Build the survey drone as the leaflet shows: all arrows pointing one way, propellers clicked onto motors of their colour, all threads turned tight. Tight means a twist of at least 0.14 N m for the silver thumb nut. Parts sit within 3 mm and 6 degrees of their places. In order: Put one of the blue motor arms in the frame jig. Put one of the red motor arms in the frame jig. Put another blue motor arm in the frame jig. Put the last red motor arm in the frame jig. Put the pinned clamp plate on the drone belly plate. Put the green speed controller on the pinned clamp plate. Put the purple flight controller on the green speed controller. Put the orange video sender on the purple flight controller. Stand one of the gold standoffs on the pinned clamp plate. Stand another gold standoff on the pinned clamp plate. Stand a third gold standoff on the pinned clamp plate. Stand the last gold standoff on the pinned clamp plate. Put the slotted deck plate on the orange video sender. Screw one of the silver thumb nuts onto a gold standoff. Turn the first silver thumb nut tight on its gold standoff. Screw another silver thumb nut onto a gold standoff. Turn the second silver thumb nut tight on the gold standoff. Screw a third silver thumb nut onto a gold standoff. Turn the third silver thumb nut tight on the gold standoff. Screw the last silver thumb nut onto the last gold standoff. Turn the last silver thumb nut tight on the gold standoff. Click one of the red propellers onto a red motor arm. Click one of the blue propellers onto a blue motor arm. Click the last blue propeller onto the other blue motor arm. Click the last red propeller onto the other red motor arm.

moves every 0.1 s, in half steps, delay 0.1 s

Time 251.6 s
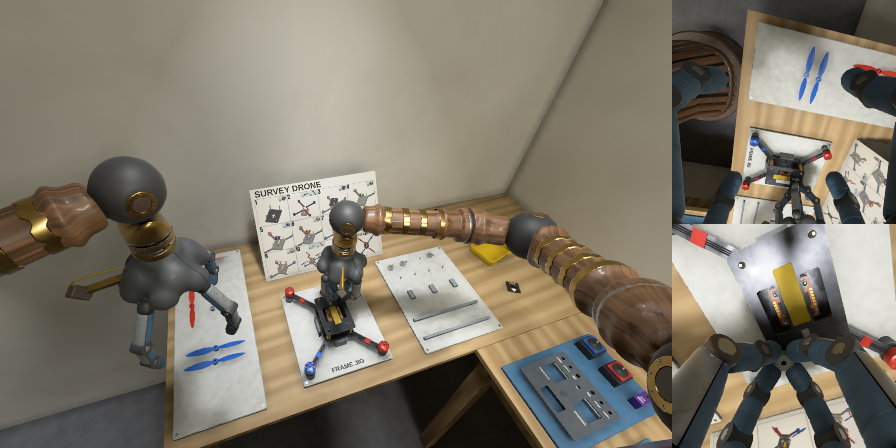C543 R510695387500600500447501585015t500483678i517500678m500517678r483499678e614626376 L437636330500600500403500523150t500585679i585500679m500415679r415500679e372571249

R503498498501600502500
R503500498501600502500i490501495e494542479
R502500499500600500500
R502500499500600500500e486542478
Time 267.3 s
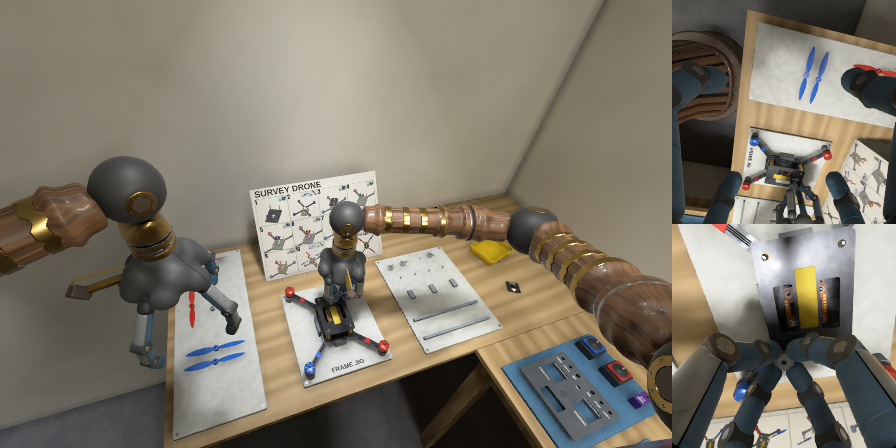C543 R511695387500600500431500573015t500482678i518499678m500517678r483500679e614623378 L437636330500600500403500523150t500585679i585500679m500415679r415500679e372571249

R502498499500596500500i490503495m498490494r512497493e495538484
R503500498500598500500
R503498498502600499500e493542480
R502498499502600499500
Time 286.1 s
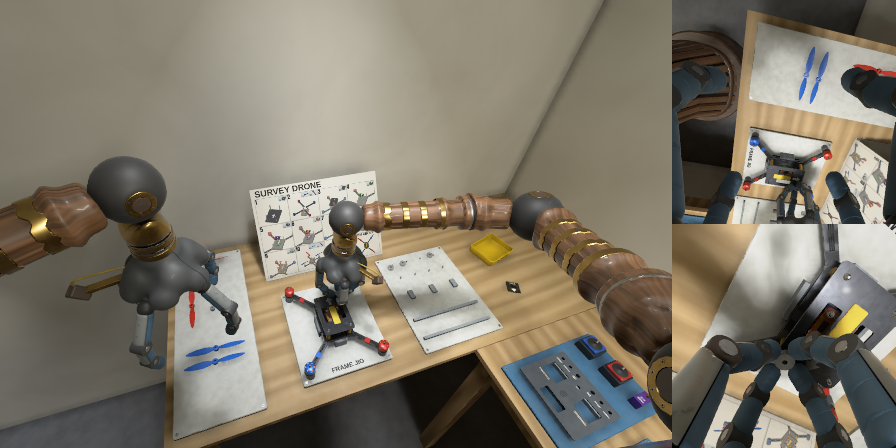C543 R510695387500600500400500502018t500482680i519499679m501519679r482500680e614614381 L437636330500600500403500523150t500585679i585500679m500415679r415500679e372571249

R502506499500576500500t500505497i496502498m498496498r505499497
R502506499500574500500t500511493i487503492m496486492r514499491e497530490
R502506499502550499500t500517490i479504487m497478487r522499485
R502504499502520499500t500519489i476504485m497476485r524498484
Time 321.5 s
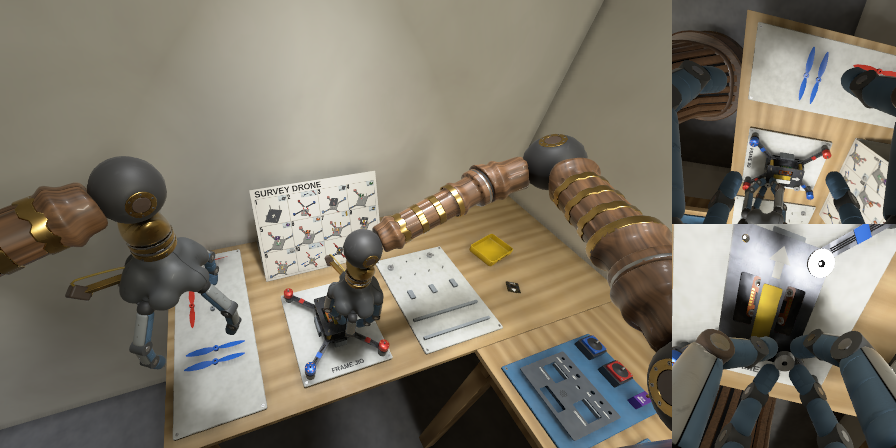C543 R518695364500600500599500485022t500479679i521500679m500520679r481500679e611582387 L437636330500600500403500523150t500585679i585500679m500415679r415500679e372571249

R503498498501504502500t500504500i495500500m500499499r501500499
Rt500504500i499500499m500500499
R502500499500502500500t500500499i498500499m500496499r503501499
R502500499500528500500t500502498i493500496m500491496r509501496e500508500
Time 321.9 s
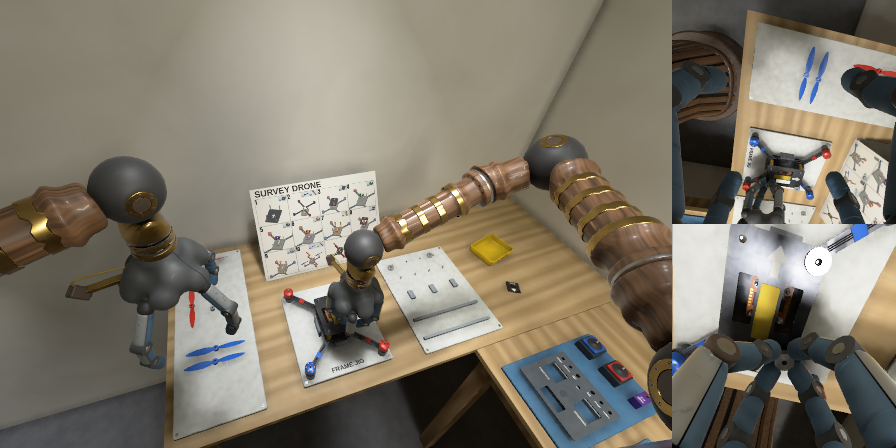C543 R518695364500600500599500483018t500482679i519500679m500520679r481499679e611582387 L437636330500600500403500523150t500585679i585500679m500415679r415500679e372571249

R502500499500568500500t500504497i490500495m500487495r512500495
R502500499500590500500t500506498i489501495m499487494r512500494e510530497
R502498499500596500500t500506497i489502494r513499493
R503500500500598500500t500507497i487502494m498487493r513499493e512532496
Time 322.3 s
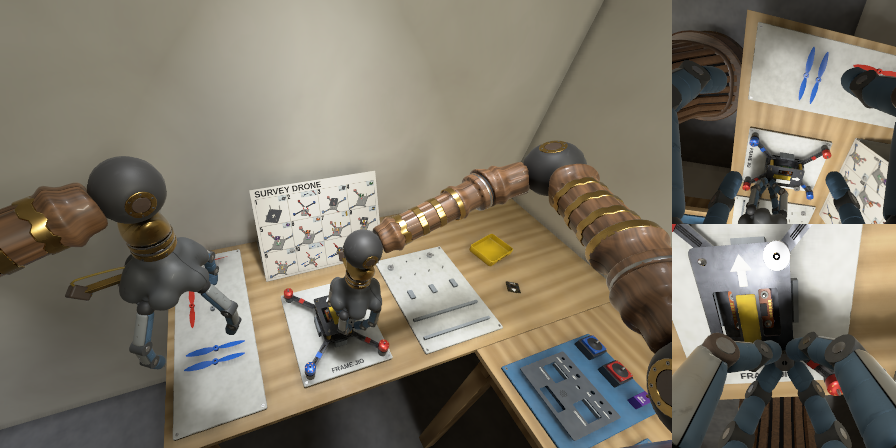C543 R518695364500600500577500436015t500483678i518498679m502517680r483501679e613588387 L437636330500600500403500523150t500585679i585500679m500415679r415500679e372571249

R503500500501598502500
R502500499501596502500i488503494m498487493
R502500499500596500500m497487493e508534494
R502500499500598500500
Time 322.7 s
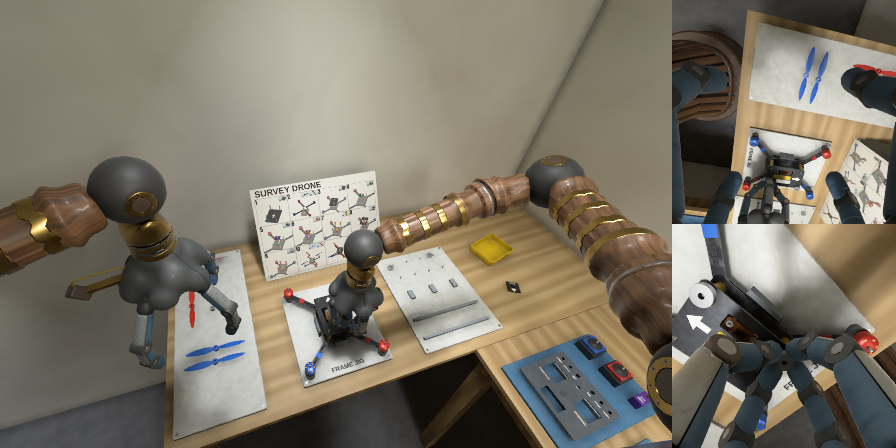C543 R518695364500600500513500401015t500483678i517499679m501517679r483500679e616595385 L437636330500600500403500523150t500585679i585500679m500415679r415500679e372571249

R502500499500598500500
R502500499500596500500
R502500499500596500500e507540490
R502500499500598500500
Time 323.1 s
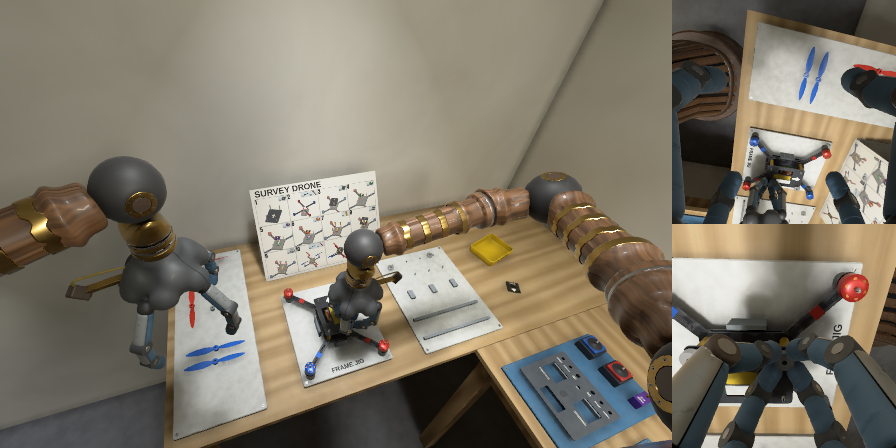C543 R518695364500600500442500418015t500483678i517499679m501517679r483500679e619605383 L437636330500600500403500523150t500585679i585500679m500415679r415500679e372571249

R502500499500598500500
R502500499502596499500e503542488
R502500499502596499500
R502500499500598500500
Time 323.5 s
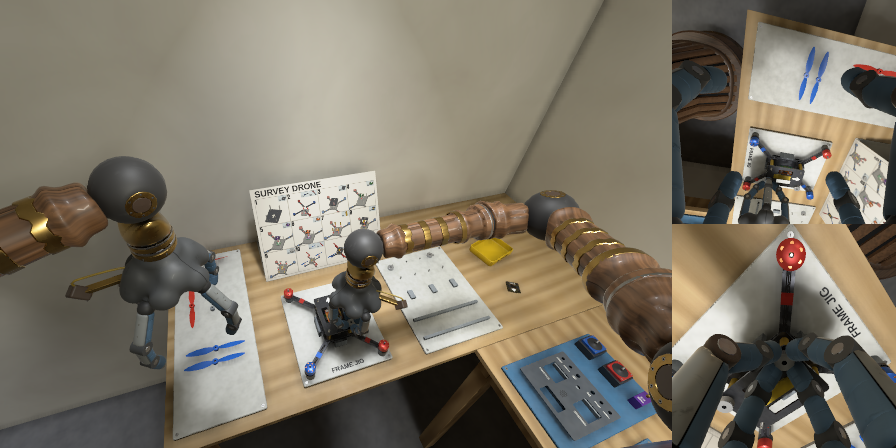C543 R518695364500600500402500479015t500483678i517499679m501517679r483500679e621614380 L437636330500600500403500523150t500585679i585500679m500415679r415500679e372571249

R502500499500598500500e504546482
R502500499500596500500
R502500499501598502500
R502500499503602500500t500507496i488503493m497488493r513498493e501554474
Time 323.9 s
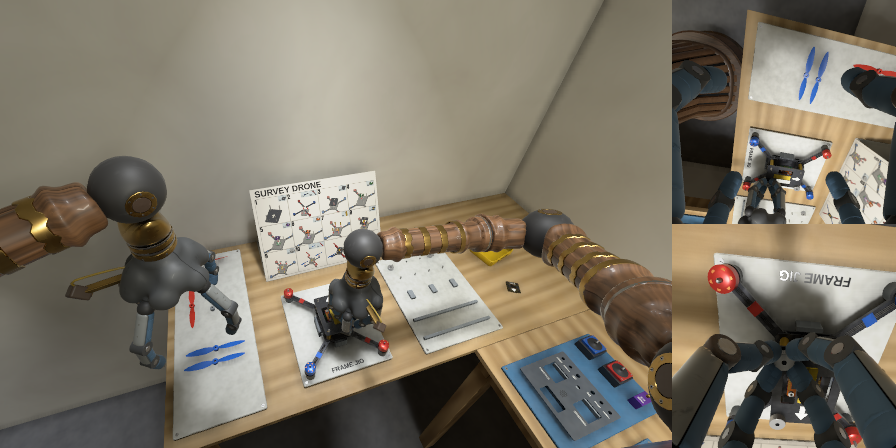C543 R518695364500600499414500551015t500483678i517499679m501517679r483500679e622626375 L437636330500600500403500523150t500585679i585500679m500415679r415500679e372571249

R502500499500602500500
R502500499500600500500e496554471
R502500499500602500500
R502500499500602500500e490556467
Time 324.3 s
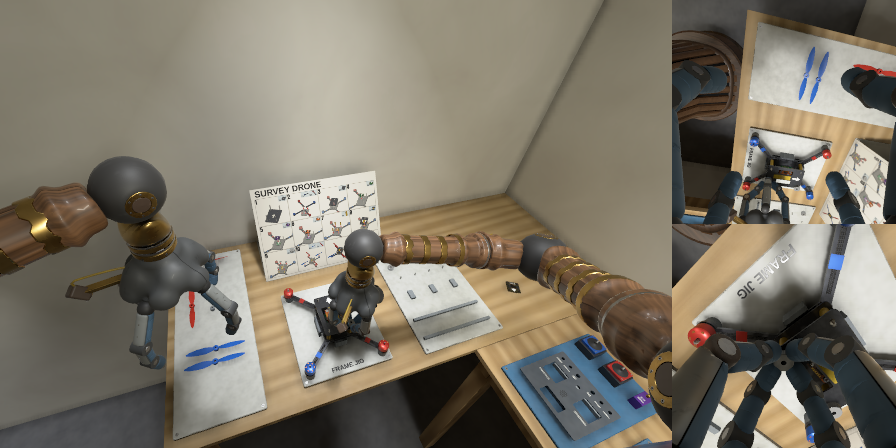C543 R518695364500600500475500597015t500483678i517499679m500517679r483499679e622638368 L437636330500600500403500523150t500585679i585500679m500415679r415500679e372571249

R502500499502602499500
R502500499502604499500e486558461
R502500499501606502500
R502500499501606502500e481560452
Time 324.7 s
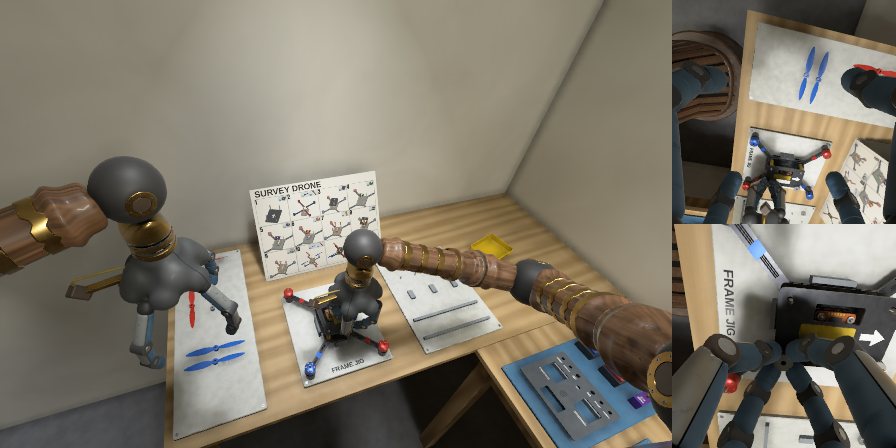C543 R518695364500600499552501585015t500483678i517499678m500517679r483499679e619652359 L437636330500600500403500523150t500585679i585500679m500415679r415500679e372571249

R503500498502586499500t500504498i494501497m499494497r508500496e482540466
R502498499502542499500t500501500i499500500m500499500r501500500e491508494
R502496499t500499500i501500500m500501500r499500500
R502496499500500500500t500498500i502500500m500501500r498500500e502492509
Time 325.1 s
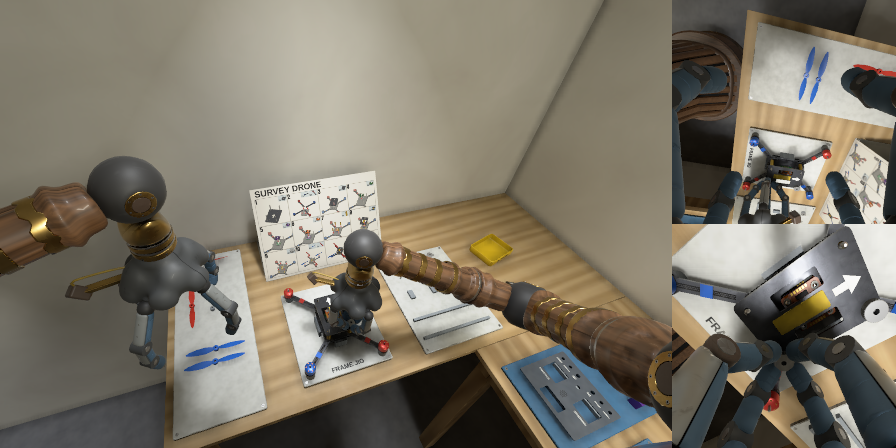C543 R518695364500600500587500550016t500482679i518499679m500518680r482499680e617656355 L437636330500600500403500523150t500585679i585500679m500415679r415500679e372571249

Rt500497499i502500499m500501499e500492507
Ri502500499m500502499r498500499
Rt500495500i505500500m500506499r494500499
R503498498501492502500t500496501i505501501
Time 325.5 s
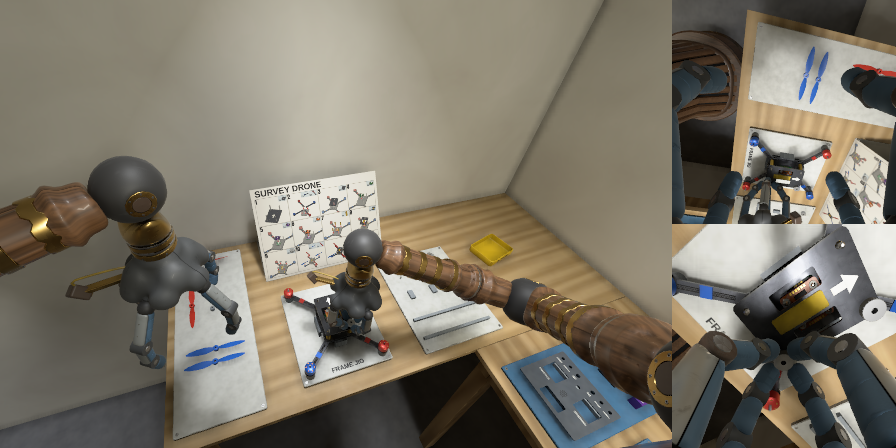C543 R518695364500600500587500550021t500479678i520499678m500520679r480499679e617655356 L437636330500600500403500523150t500585679i585500679m500415679r415500679e372571249

R503498498501454502500m500504500r496500500
R504498499500414500500e514448542
R503498500500398500500
R503498500500394500500i501500500e513434548
